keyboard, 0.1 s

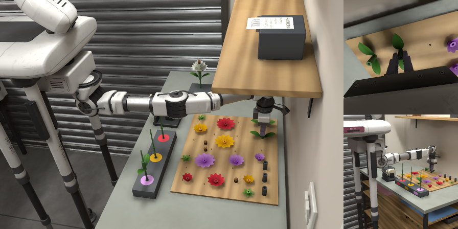R 301 951 1100, 0 100 0, -24 0 -97, 14. Base. Camera 997, -6 60 80, 99 10 0

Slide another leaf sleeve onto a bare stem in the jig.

> r5 x4
